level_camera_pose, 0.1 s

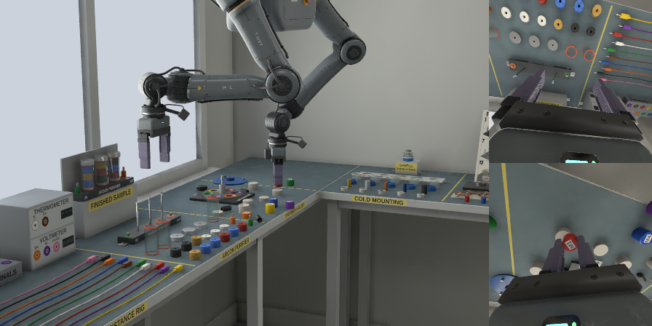R 114 604 2753, 0 100 0, 4 0 -100, 28. L -251 416 2158, 0 100 0, -42 0 -91, 94. Base. Camera 662, 0 19 98, 100 1 0
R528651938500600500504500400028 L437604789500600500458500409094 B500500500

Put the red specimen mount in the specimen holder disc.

R516651940500600500491500400000 L437604790
